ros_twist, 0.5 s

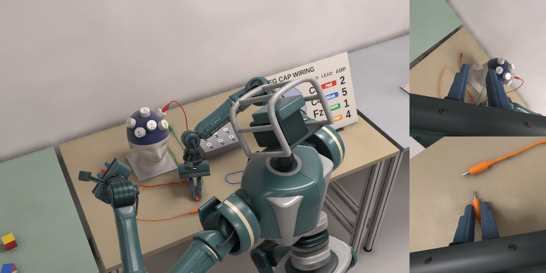R 360 45 775, -40 31 -86, 61 79 0, 11. L 375 375 1133, 86 -31 -42, -1 -82 58, 27. Base. Camera -547 860 2116, 55 -52 -66, -71 -70 -3

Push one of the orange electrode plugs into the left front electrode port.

right_twist: {linear: {x: 0.000, y: 0.000, z: 0.000}, angular: {x: 0.00, y: 0.00, z: 0.00}}
right_gripper: {position: 0.001}
left_twist: {linear: {x: 0.000, y: 0.000, z: 0.000}, angular: {x: 0.00, y: 0.00, z: 0.00}}
left_gripper: {position: 0.027}
cmd_vel: {linear: {x: 0.000, y: 0.000}, angular: {z: 0.000}}
